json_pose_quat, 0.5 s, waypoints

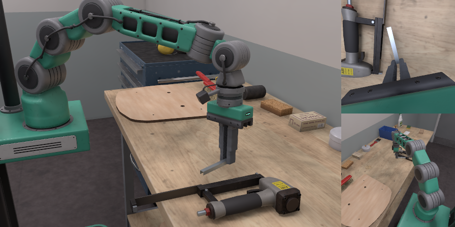R 500 -440 945, -1 -12 -99, -36 93 -10, 10. Camera 112 -1081 1370, 31 87 -38, 94 -33 1
{"arm": {"position": [0.500, -0.440, 0.945], "rotation": [0.017, 0.182, -0.982, 0.056], "gripper": 0.010}}

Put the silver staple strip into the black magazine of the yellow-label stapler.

{"arm": {"position": [0.494, -0.447, 0.945], "rotation": [0.020, 0.140, -0.988, 0.060], "gripper": 0.008}}
